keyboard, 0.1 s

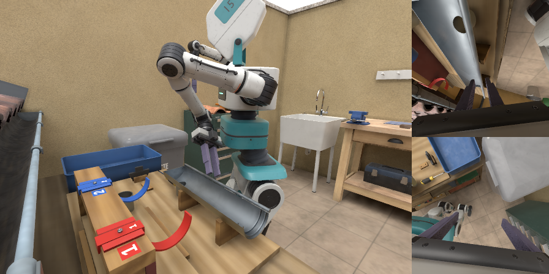R -73 16 1284, 0 100 0, -9 0 100, 128. L 30 294 675, 16 67 -73, 71 44 55, 31. Base. Camera 438, 0 24 97, 100 -1 0

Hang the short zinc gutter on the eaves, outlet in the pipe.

L> d1 f6 s6
